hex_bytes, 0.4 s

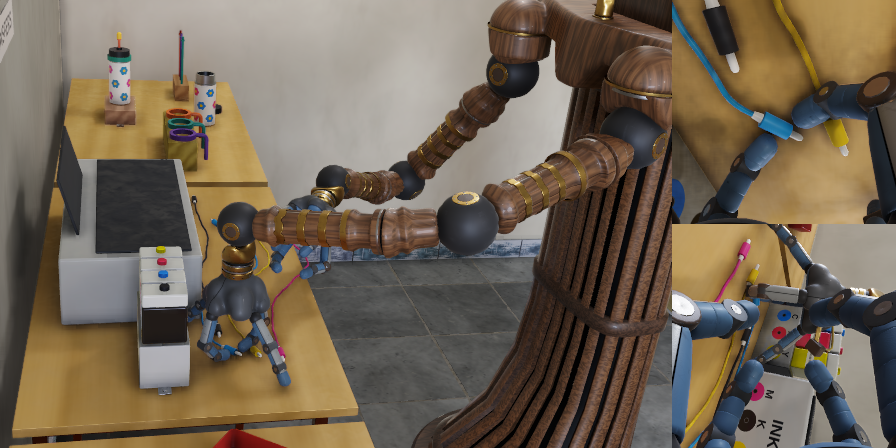R -21 832 1660, -29 28 -92, -73 -68 2, 65, tips 0 -42 179, 43 0 179, 0 43 179, -43 0 179. L -118 957 1470, 0 100 0, 69 0 72, 25, tips 0 23 163, 146 0 158, 0 -22 163, -146 0 157. Base. Camera 959, 4 41 91, 100 -9 0

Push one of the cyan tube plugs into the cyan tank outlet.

8027FF7FF800800800AA18008008008008008008008008008008008008037FF820800800800DF18007F07FC8008008007FF8107FD800800800800800800
